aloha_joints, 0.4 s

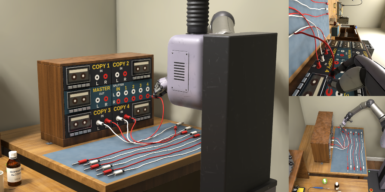R joints 128 48 -6 81 -126 54 -1, 547 -327 964, 69 11 -72, 5 98 20, 2, tips 17 30 103, 13 51 104, 5 38 53, -9 36 46. Torso joints 820. Base. Camera -802 1023 1334, 71 -68 -19, -69 -73 0
[2.240, 0.836, -0.102, 1.417, -2.207, 0.949, -0.015, 0.02, 0.017, 0.030, 0.103, 0.013, 0.051, 0.104, 0.005, 0.038, 0.053, -0.009, 0.036, 0.046, 0.820, 0.000, 0.000, 0.000]

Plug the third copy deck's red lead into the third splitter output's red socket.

[2.062, 0.781, -0.002, 1.247, -2.187, 1.022, 0.018, 0.00, 0.016, 0.037, 0.101, 0.014, 0.043, 0.102, 0.005, 0.037, 0.053, -0.008, 0.036, 0.047, 0.820, 0.000, 0.000, 0.000]
